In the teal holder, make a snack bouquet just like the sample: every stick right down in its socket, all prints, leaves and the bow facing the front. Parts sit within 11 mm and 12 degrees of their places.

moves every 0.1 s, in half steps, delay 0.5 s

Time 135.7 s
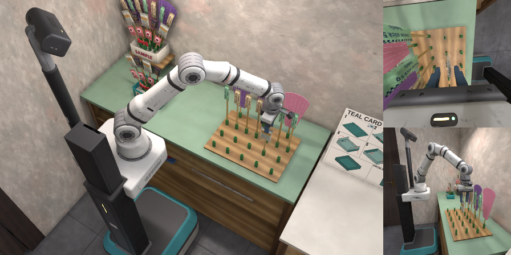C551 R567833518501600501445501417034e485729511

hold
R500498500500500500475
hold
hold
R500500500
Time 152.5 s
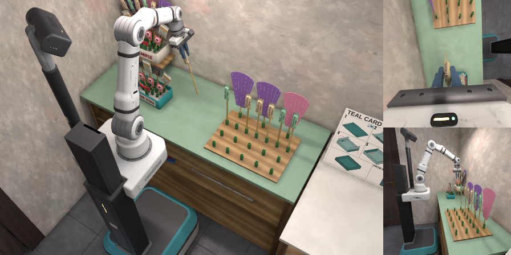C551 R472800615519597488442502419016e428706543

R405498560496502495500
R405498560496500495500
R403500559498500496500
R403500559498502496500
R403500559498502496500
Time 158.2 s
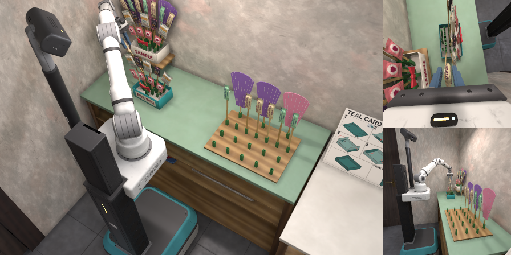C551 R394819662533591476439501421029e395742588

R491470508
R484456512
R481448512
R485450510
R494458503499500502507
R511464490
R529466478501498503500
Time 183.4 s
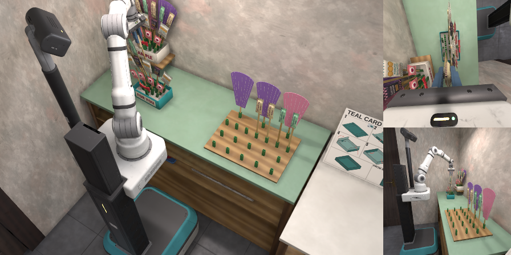C551 R414798646511599492439500421016e411714561

R503506499
R503508499
R503510499
R501510498
R501510498
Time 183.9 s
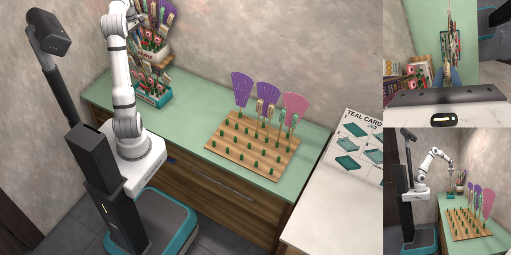C551 R413799646512599492439501421016e410714561

R501510498
R501510498
R502512501
R502512501
R501512498
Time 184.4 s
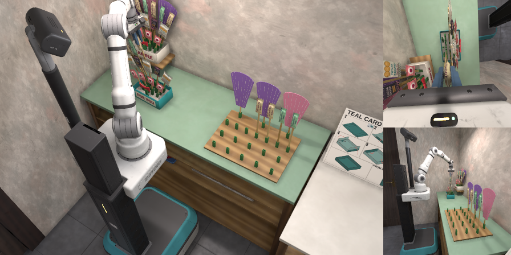C551 R414801646512599492439501421016e411715562

R501510498
R501510498
R501510498
R501512498
R503512499
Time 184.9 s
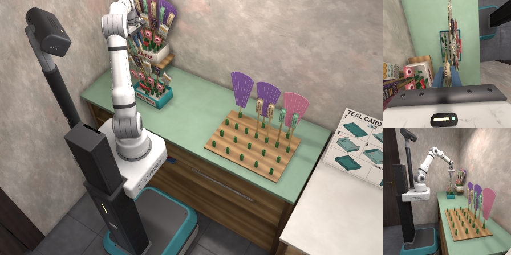C551 R414804646512599492439501421016e411715563

R503512499
R501510498
R501510498
R501512498
R501512498
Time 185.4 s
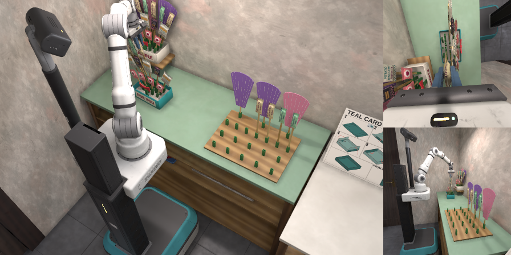C551 R414807646512599492439501421016e411716563

R501508498
R501506498
R500506500
R502506501
R500500500
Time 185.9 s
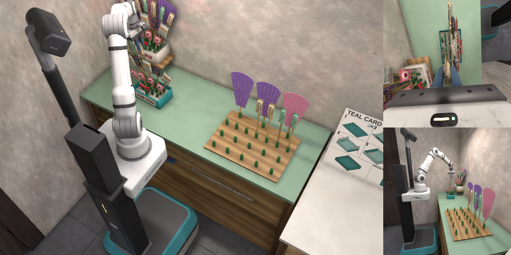C551 R415810645512599492439501421016e411716564

R500500500
hold
hold
hold
hold
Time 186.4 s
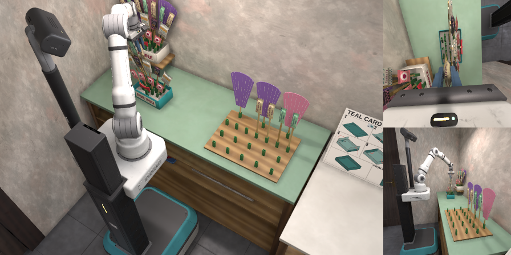C551 R415812645512599492439501421016e411716564

R500500500500500500515
hold
hold
hold
hold
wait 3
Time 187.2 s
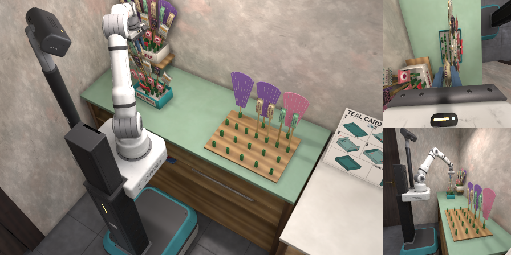C551 R415812645512599492439501421020e411716564

R499484502
R496468502
R494450503
R494444503
R497446501
R505456496500500500506
R521466484
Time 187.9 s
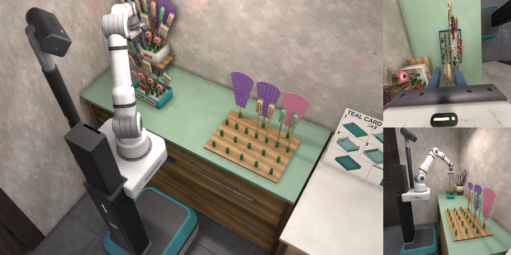C551 R415811645512599492439501421031e411716564

R538474474499500502500
R562482457
R579492444501498503500
R589498438
R593502436
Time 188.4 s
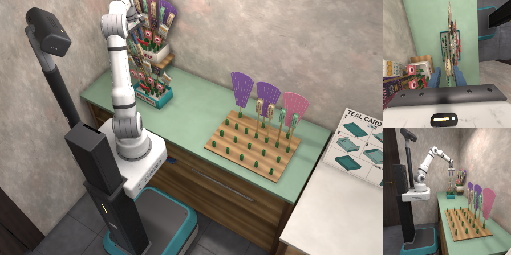C551 R414798646512599493439501421031e411714561

R593504436502500501500
R593504436
R591504435502498501500
R590506437
R593506436
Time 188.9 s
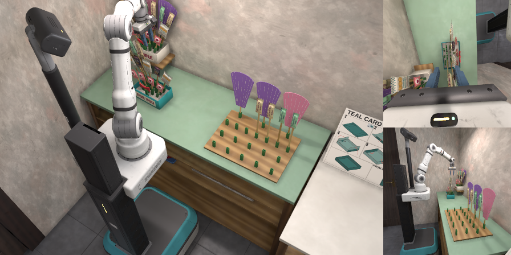C551 R430794634510599493440500420037e417708550

R593506436500500500500
R593506436501500503500
R592506438
R592504438500498500500
R591506435500498500500
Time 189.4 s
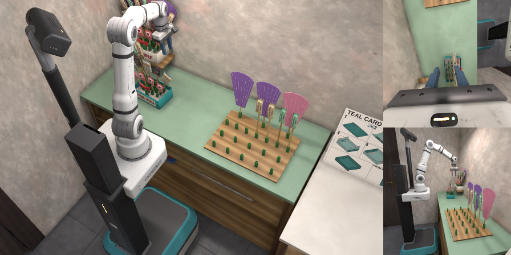C551 R455796618509599495440501420037e423704538

R591506435
R593506436502500501500
R594506439
R593506436500498500500
R593506436500498500500
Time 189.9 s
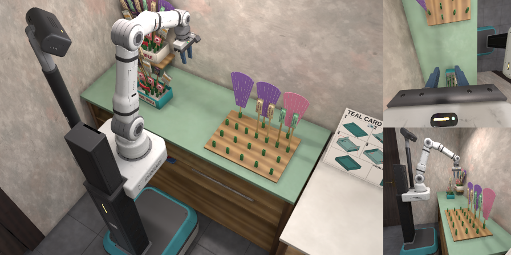C551 R479797601507600495441500419037e429703531

R593506436
R592506438502500501500
R592506438
R593506436501498503500
R593506436
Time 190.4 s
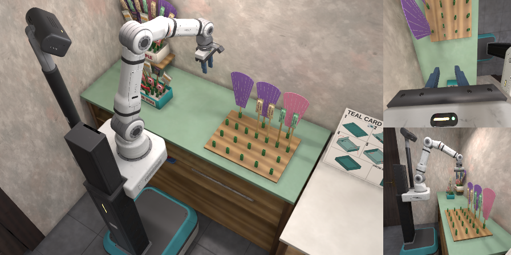C551 R503799585506600497442501419037e437703528

R593506436
R592506438500500500500
R591506435
R593506436502500501500
R593506436
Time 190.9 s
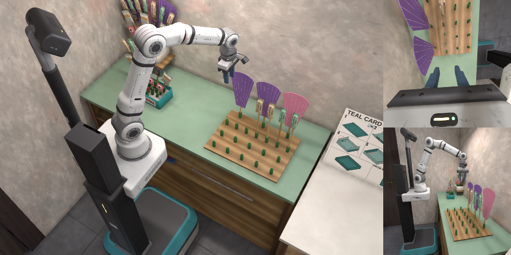C551 R528800568504600498443501418037e450707527

R593506436502498501500
R593508436
R592508438
R586510444500500500500
R578512450502498501500
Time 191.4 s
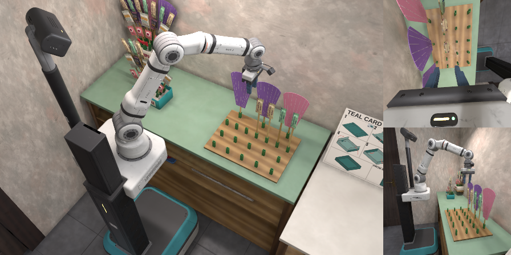C551 R552802551502600499443500418037e466715524

R559512463
R540510475
R520504489
hold
hold
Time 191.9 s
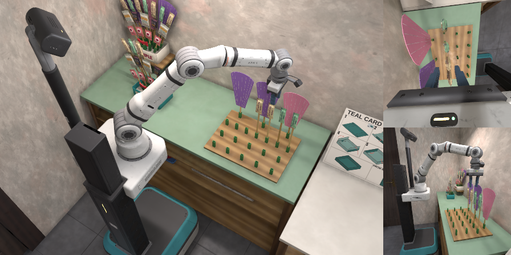C551 R576804535501600500444500417037e485730519

hold
hold
hold
R500510500
R500520500
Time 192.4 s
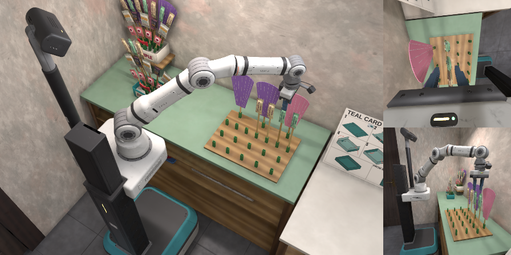C551 R585806529500600501445501417037e493739517

R500536500
R502546501
R499552502
R499550502
R500540500
